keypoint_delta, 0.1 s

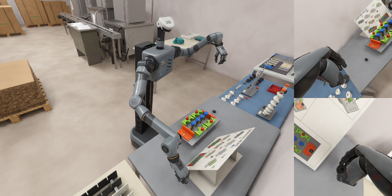R 212 840 356, 0 100 -1, 63 -1 -77, 22, tips 16 27 123, 25 66 125, 6 65 124, -13 41 57. L 663 488 1198, 0 100 0, -44 0 90, 22, tips 17 -27 124, 25 -66 125, 6 -66 124, -13 -40 67. Base. Camera 898, 1 61 79, 100 -2 0

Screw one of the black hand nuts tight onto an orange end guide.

R500482500509499490491499512t502517495i499490497m500493497r500500499 L500500500498500505502500497t500500500i500500500m500500500r500500500 B500500500
